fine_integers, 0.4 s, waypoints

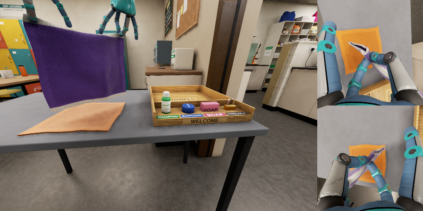R 685 -189 310, 48 12 -87, -85 -20 -50, 0, tips 0 -12 120, 76 0 122, 0 0 119, -76 0 122. L 624 49 314, 50 12 -86, 84 20 51, 0, tips 0 6 122, 75 0 122, 0 -7 123, -75 0 122. Base. Camera 156 -48 206, 80 -48 -37, -52 -86 0
68503,-18906,30960,-21128,16759,-4402,0,0,-1232,11977,7552,0,12203,0,-27,11876,-7584,0,12194,62435,4858,31429,17070,21568,5992,0,0,607,12225,7549,0,12220,0,-658,12318,-7500,0,12188,0,0,0

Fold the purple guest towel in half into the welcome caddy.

68580,-18935,30922,-21109,16823,-4415,0,0,1283,10051,7630,0,12154,0,-3155,8221,-7652,0,12154,62522,4839,31358,17151,21560,5972,0,0,-2421,9497,7604,0,12177,0,3366,7695,-7562,0,12179,8263,224,-2078
